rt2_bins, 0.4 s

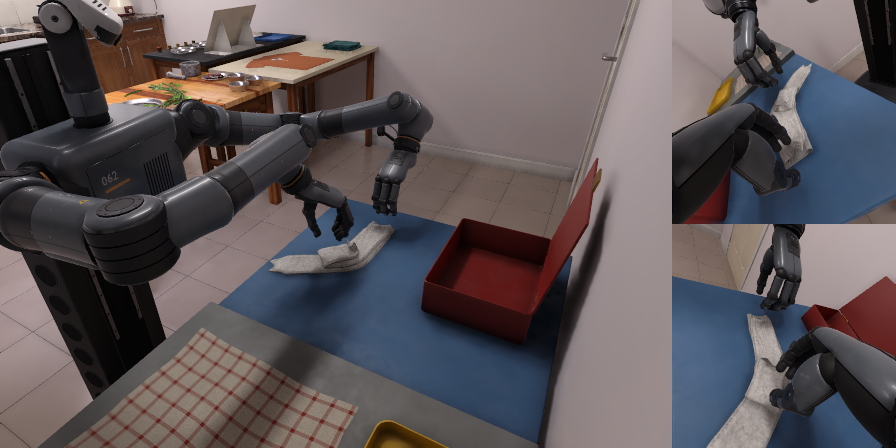R 455 156 81, 0 0 -100, 83 56 0, 25, tips 17 26 123, 25 67 125, 6 67 125, -14 67 121. L 538 346 59, 0 -6 -100, 15 99 -6, 36, tips 17 -21 123, 26 -73 125, 6 -73 125, -15 -73 121. Base. Camera 768 -577 589, -31 79 -53, 93 36 -2

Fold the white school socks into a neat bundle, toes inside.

0 83 93 117 131 125 104 190 128 128 128 128 128 128 128 128 128 128 128 128 128 128 128 128 128 128 160 128 128 128 128 128 128 128 128 128 128 128 128 128 128 128
